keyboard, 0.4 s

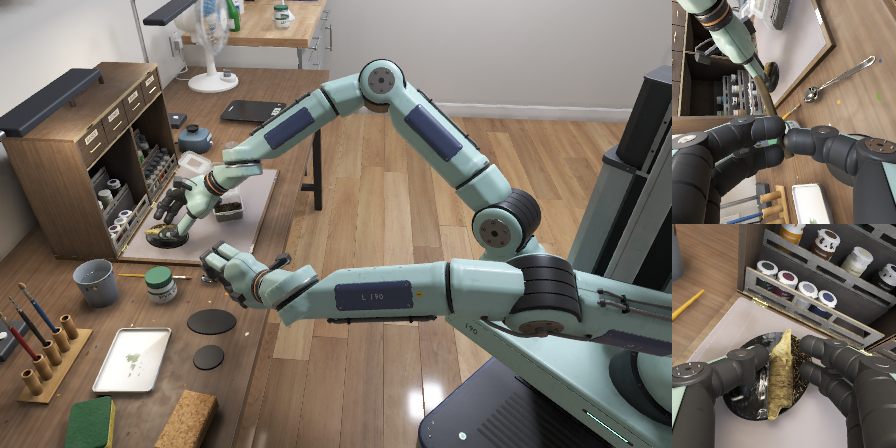R -427 740 972, -77 64 0, -21 -25 95, 31, tips 0 -27 176, 15 25 177, -15 28 178. L -237 679 729, -63 43 64, 44 89 -16, 0, tips 0 12 159, 15 -8 159, -15 -11 160. Camera 775, 0 60 80, 100 0 0

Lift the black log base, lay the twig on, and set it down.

R> d4 r2 w1 q10 j3 z4 thumb 0 -1 1
